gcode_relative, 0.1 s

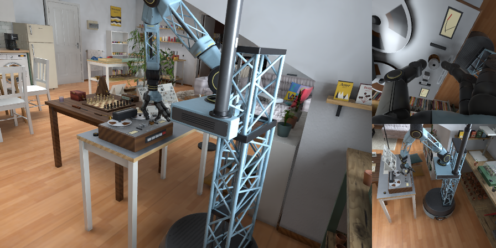R 560 -32 150, 0 0 -100, -93 -37 0, 35, tips 0 -30 176, 30 122 159, 0 28 178, -30 125 157. Base. Camera -507 1002 630, 57 -75 -33, -78 -63 8

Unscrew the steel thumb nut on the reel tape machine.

G91 G1 X0.3 Y-0.4 Z0.0 A0.0 B0.0 C0.0 S32.7
M100 (thumb) 0.0 0.9 -0.1
M100 (middle) 0.0 -2.1 -0.1
